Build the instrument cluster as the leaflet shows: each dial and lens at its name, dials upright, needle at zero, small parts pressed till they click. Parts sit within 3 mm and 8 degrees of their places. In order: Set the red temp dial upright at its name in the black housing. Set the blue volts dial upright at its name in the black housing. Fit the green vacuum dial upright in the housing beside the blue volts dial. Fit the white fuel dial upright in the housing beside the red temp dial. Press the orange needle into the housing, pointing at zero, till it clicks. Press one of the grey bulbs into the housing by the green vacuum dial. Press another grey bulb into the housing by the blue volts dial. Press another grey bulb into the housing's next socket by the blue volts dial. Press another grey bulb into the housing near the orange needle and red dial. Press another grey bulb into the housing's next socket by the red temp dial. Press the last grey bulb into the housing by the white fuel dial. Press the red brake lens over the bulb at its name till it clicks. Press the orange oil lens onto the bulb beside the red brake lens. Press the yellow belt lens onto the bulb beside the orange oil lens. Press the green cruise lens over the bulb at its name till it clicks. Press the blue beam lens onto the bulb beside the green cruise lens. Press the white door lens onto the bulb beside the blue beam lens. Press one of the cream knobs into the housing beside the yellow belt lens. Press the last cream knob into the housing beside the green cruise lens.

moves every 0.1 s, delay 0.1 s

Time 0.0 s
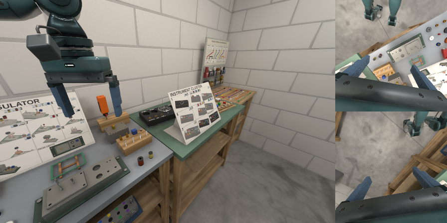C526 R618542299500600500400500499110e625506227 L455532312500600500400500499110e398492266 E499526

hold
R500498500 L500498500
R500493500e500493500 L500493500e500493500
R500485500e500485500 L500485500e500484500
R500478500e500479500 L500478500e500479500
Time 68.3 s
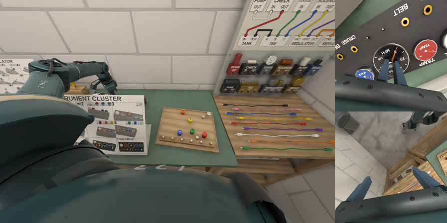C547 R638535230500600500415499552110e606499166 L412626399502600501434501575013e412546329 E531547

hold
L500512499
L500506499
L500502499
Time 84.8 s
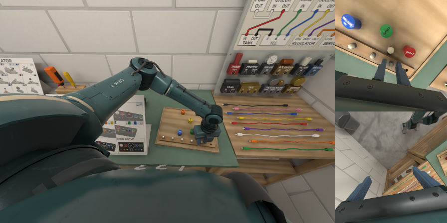C547 R638534230500600500415500552110e607498165 L544636323500600500599500512024e479548337 E531547

hold
hold
hold
L500498500
L500487500
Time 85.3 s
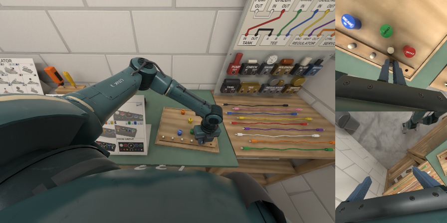C547 R638534230500600500415500552110e607498165 L544636323500600500599500512011e479548337 E531547

L500475501
L498468507500498500500
L494466514500497500500
L488468527500496500500
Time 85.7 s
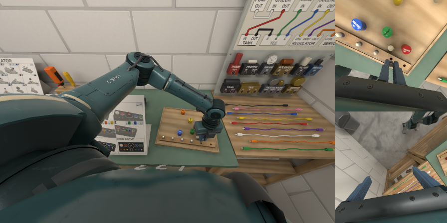C547 R638534230500600500415500552110e607498165 L544627324500600500599500513011e477543338 E531547

L481472537500496500500
L475477543500495500500e467486506
Re500498499 L470483544500495500500e467488504
L466487544500495500500e467492503
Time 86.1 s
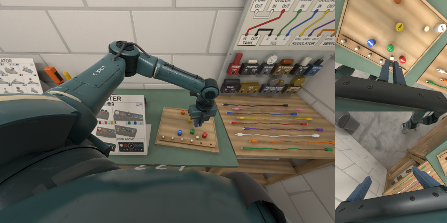C547 R638535230500600500415500552110e607499165 L536615338500600500598500519011e465537341 E531547

L463491542500496500500e465494501
L460492539500496500500
L457494536500495500500
L455495534500495500500
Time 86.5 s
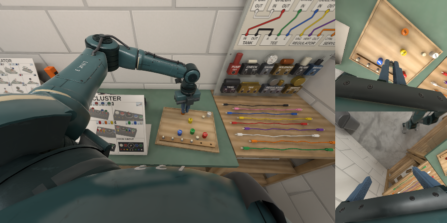C547 R638534230500600500415500552110e607498165 L521610355500600500597500526011e450533341 E531547

L453498531500495501500e465498494
L451500527500495501500e467498493
L450500523501496500500e465501491
L447502519500496500500e464503489
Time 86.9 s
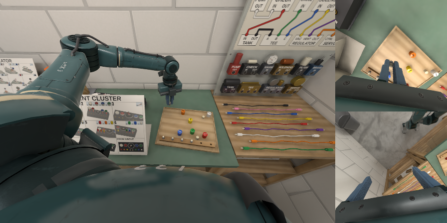C547 R638534230500600500415500552110e607498165 L501608369500600500594500533011e435533339 E531547

L446503516500495500500e465503487
L445505513500495501500e466503485
L445507509500495501500e467502483
L449509504500496500500
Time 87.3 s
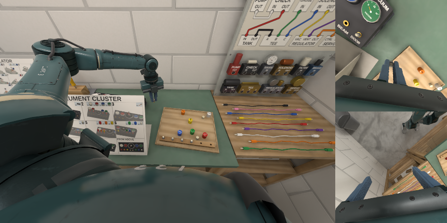C547 R638535230500600500415500552110e607499165 L478610376501600500592500539011e419535333 E531547

L454511501500496500500
L465514499500497500500
L476515499500497500500
L488510499
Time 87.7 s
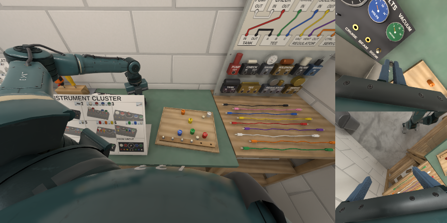C547 R638534230500600500415500552110e607498165 L459614377501600500590499544011e408536326 E531547

L496504500
hold
hold
B499501500
B497505501
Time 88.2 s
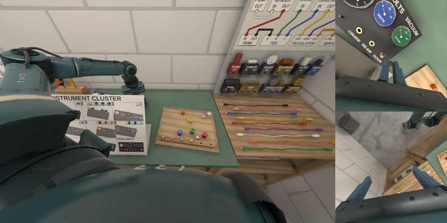C547 R638534230500600500415500552110e607498165 L455617377501600500589499546011e407537325 E531547

B492513503
B486521505
B483526506
B484525505
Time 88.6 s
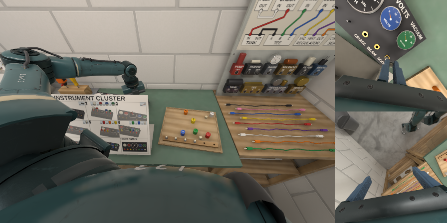C547 R638535230499600500415499552110e606498165 L455617377500600500589500546011e406537325 E531547

B487519504
B493510502
hold
hold
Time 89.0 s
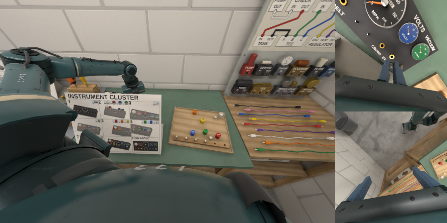C547 R638534230500600500415500552110e607498165 L456617377501600500589499546011e407537325 E531547

L501500500500500501500
hold
hold
hold
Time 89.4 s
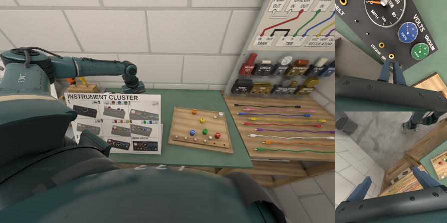C547 R638534230500600500415500552110e607498165 L456617377500600500589500546011e407537325 E531547

hold
L500513501
L499525502
L499524502
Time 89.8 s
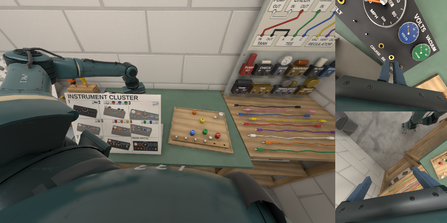C547 R638534230500600500415500552110e607498165 L456621377500600500589500546011e407538326 E531547

L500514501
L500506500
hold
hold
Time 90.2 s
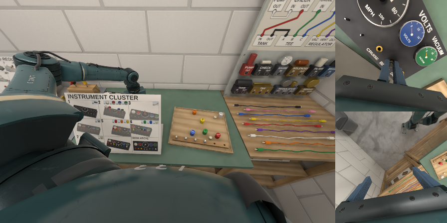C547 R638534230500600500415500552110e607498165 L456626377500600500589500546011e409540327 E531547

hold
L500503500
L500506500
L500509500
L499512500
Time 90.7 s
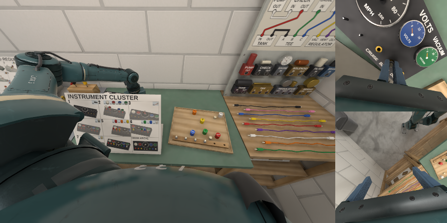C547 R638534230500600500415500552110e607498165 L456627378500600500589500546011e410540328 E531547

L499515499
L499517500
L499519500
hold
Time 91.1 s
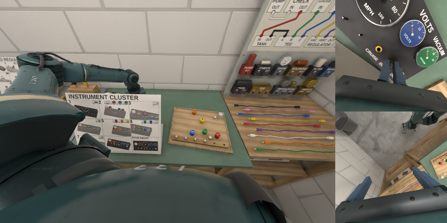C547 R638535230500600501415499552110e607499166 L456628379500600500589499546011e410541329 E531547

L499512500
L499505500
L499501500
L499497500
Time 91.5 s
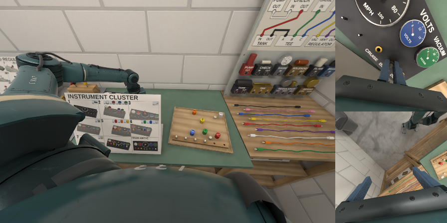C547 R638534230500600500415500552110e607498165 L456628377500600500589500546011e410541328 E531547

hold
hold
hold
L500496500500500500510
L499496500500500500509
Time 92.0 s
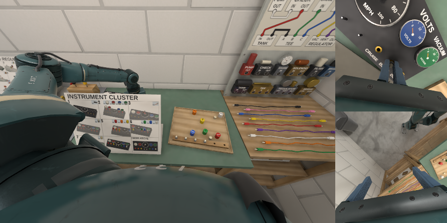C547 R638534230500600500415500552110e607498165 L456628377501600500589500546011e409541327 E531547

L500498500
hold
L500499500
L500488500
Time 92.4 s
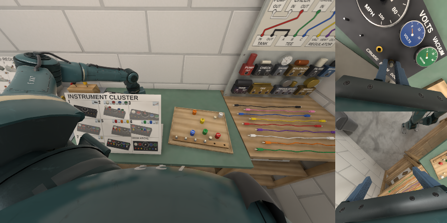C547 R638534230500600500415500552110e607498165 L456627377501600500589499546020e409540327 E531547

L503477500
L515478502500502500500e506492505
L530485504500505500505e518493514
L545491505500506500500e529496519
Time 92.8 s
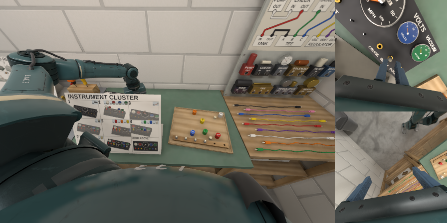C547 R638535230500600500415500552110e607498165 L458620378501600500589500545020e409539327 E531547

L553495502500507501500e535498520
L557495498500507500500e538498519
L556497494500507500500e538499516
L556498490500507500500e538500514
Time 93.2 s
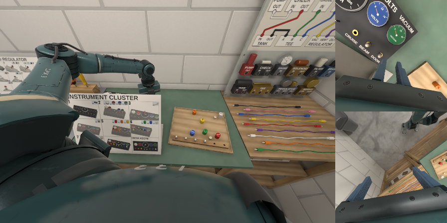C547 R638535230500600500415500552110e607498165 L479617378500600500593500536025e423537335 E531547

L555499486500507500500e537501511
L554500482500507499500e537501509
L552501478500508499500e536501507
L550501474500508500500e536501505
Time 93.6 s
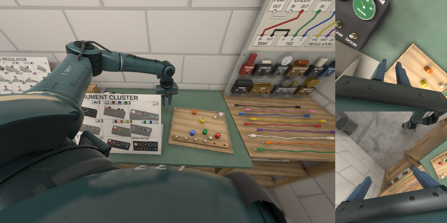C547 R638534230500600500415500552110e607498165 L502616373500600500597500526025e439537340 E531547

L549502471500507500500e536502503
L546503468500507500500e535501501
L544503464500508499500
L540504461500507499500
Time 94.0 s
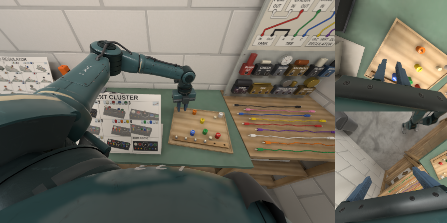C547 R638534230500600500415500552110e607498165 L523617361500600500599500515025e455537341 E531547

L537506459500507500500
L535508456500507500500e533504495
L532510454500507500500e533504493
L526512456500507499500e528506493
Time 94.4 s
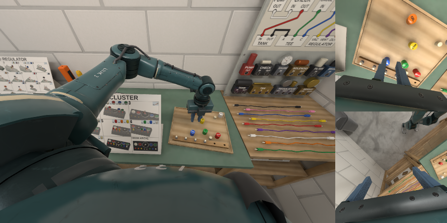C547 R638534230500600500415500552110e607498165 L539619343500600500600500504025e469539340 E531547

L521515459500507499500e526508492
L513519469499505500500
L508518480500504500500
L502513491
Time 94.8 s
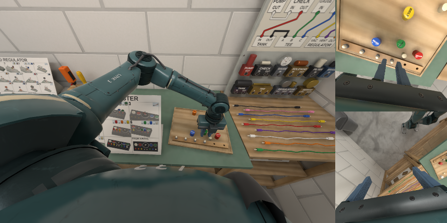C547 R638535230500600500415500552110e607499165 L549627326500600500600500495025e480544337 E531547

hold
L500500500
hold
L500501500
L500508500
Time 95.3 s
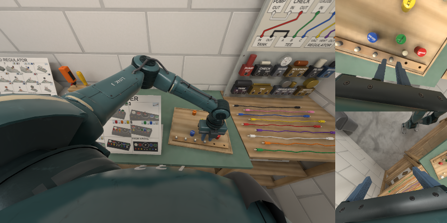C547 R638536230500600500415500552110e607499165 L549630324500600500600500493025e481546336 E531547

L500515500
L500516500
L500512501
L500507500
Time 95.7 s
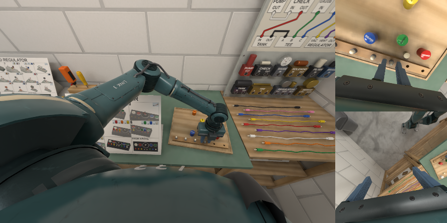C547 R638536230500600500415500552110e607499165 L549635324500600500600500493025e482549335 E531547

hold
hold
L500500500500500500475
hold
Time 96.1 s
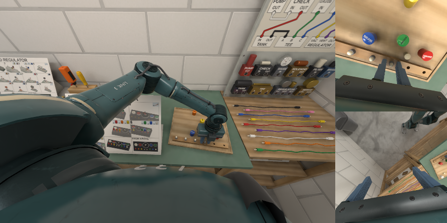C547 R638536230500600500415500552110e607499165 L549637324500600500600500493023e482550335 E531547

hold
hold
L500498500
L500488500
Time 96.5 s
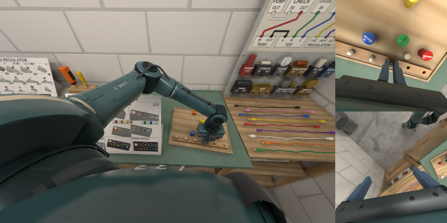C547 R638536230500600500415500552110e607499165 L549637324500600500600500493011e482550335 E531547

L500476502
L497470508
L492471516
L485475527e480482508
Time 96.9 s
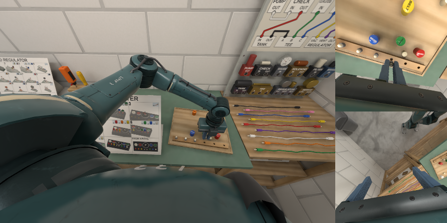C547 R638536230500600500415500552110e607499165 L548627326500600501600500493011e480545337 E531547

L479478537e475484508
L473483541e468489508
L470487542e468492506
L466491540e467494505
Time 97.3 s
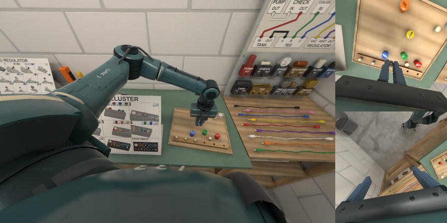C547 R638536230500600500415500552110e607499165 L539618342500600500600500493011e470539340 E531547

L465492539e468495504
L463495536e468498502
L461495535e467497500
L459496532e468498499
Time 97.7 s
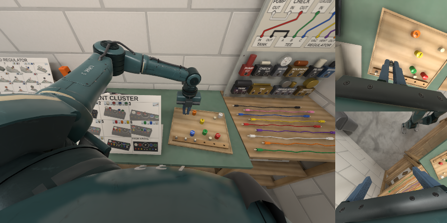C547 R638536230500600500415500552110e607499165 L523615358500600500600500493011e455537341 E531547

L456497530e466498497
L454498527e467499496
L454499524e467499494
L453500522e469499493
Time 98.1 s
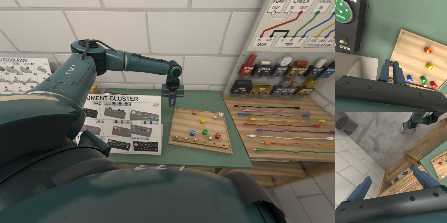C547 R638536230500600500415500552110e607499165 L505614370500600500600500493011e441537340 E531547

L451501520e467500491
L450501517e467501489
L448503514e468501488
L448504511e469500486
